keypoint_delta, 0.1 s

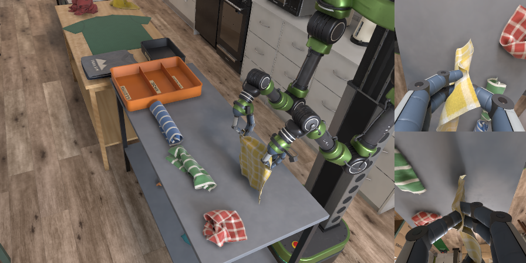R 243 884 1017, 11 94 -33, 93 3 37, 0, tips 0 -3 141, 12 4 144, -12 6 144. L 325 883 847, -10 99 10, -88 -4 -48, 0, tips 0 2 140, 12 -5 144, -12 -5 145. Base. Camera 1083, 4 65 76, 100 -5 0

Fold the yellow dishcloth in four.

R481516491504502504504501504t500519488i500484492m500482491 L482517491503500501503499501t500481489i500517491m500519489 B500500500
